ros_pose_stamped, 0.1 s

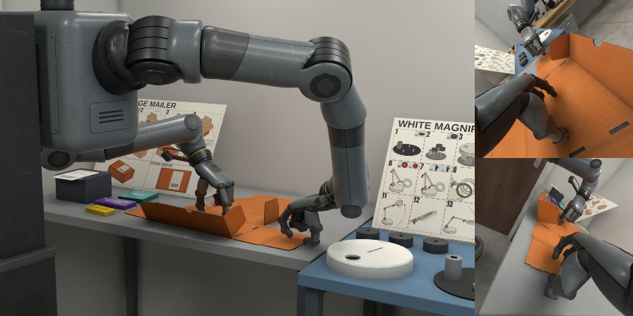R 516 -242 9, 4 18 -98, 18 97 18, 17, tips 17 23 108, 26 69 109, 6 44 75, -13 40 67. L 548 39 18, 0 -1 -100, -3 100 -1, 45, tips 17 -4 123, 27 -88 125, 6 -44 75, -13 -40 67. Base. Camera -765 -1060 494, 77 60 -19, 62 -79 1
right_pose: {position: {x: 0.5158, y: -0.2419, z: 0.0092}, orientation: {x: 0.090, y: 0.992, z: 0.091, w: 0.012}}
right_gripper: {position: 0.0172}
right_thumb: {thumb_x: 0.0172, thumb_y: 0.0230, thumb_z: 0.1078}
right_index: {index_x: 0.0260, index_y: 0.0694, index_z: 0.1092}
right_middle: {middle_x: 0.0056, middle_y: 0.0439, middle_z: 0.0750}
right_ring: {ring_x: -0.0131, ring_y: 0.0404, ring_z: 0.0669}
left_pose: {position: {x: 0.5480, y: 0.0393, z: 0.0183}, orientation: {x: -0.016, y: 1.000, z: -0.003, w: 0.002}}
left_gripper: {position: 0.0453}
left_thumb: {thumb_x: 0.0173, thumb_y: -0.0043, thumb_z: 0.1230}
left_index: {index_x: 0.0274, index_y: -0.0884, index_z: 0.1249}
left_middle: {middle_x: 0.0056, middle_y: -0.0438, middle_z: 0.0751}
left_ring: {ring_x: -0.0131, ring_y: -0.0404, ring_z: 0.0666}
base: {forward: 0.0000, left: 0.0000, turn_left: 0.000}

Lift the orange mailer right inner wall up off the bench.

right_pose: {position: {x: 0.5202, y: -0.2422, z: 0.0029}, orientation: {x: 0.090, y: 0.992, z: 0.090, w: 0.010}}
right_gripper: {position: 0.0177}
right_thumb: {thumb_x: 0.0170, thumb_y: 0.0225, thumb_z: 0.1074}
right_index: {index_x: 0.0260, index_y: 0.0696, index_z: 0.1084}
right_middle: {middle_x: 0.0056, middle_y: 0.0440, middle_z: 0.0754}
right_ring: {ring_x: -0.0131, ring_y: 0.0404, ring_z: 0.0672}
left_pose: {position: {x: 0.5470, y: 0.0463, z: -0.0043}, orientation: {x: -0.020, y: 1.000, z: 0.005, w: -0.002}}
left_gripper: {position: 0.0550}
left_thumb: {thumb_x: 0.0187, thumb_y: 0.0040, thumb_z: 0.1226}
left_index: {index_x: 0.0273, index_y: -0.0898, index_z: 0.1250}
left_middle: {middle_x: 0.0056, middle_y: -0.0438, middle_z: 0.0753}
left_ring: {ring_x: -0.0132, ring_y: -0.0404, ring_z: 0.0663}
